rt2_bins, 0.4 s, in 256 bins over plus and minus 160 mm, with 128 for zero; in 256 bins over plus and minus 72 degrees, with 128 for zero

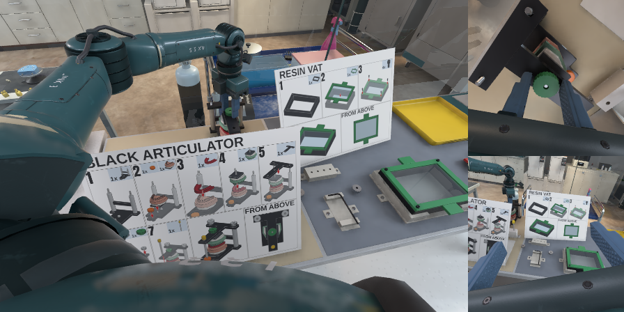R 289 -279 1264, 67 72 -18, 73 -59 35, 110. L 576 371 987, 0 0 -100, -29 -96 1, 37. Base. Head 33 47. Camera 96 43 1409, 57 37 -74, 55 -84 0

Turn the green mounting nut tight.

0 128 128 128 128 128 128 0 128 128 128 128 128 205 168 128 128 128 128 128
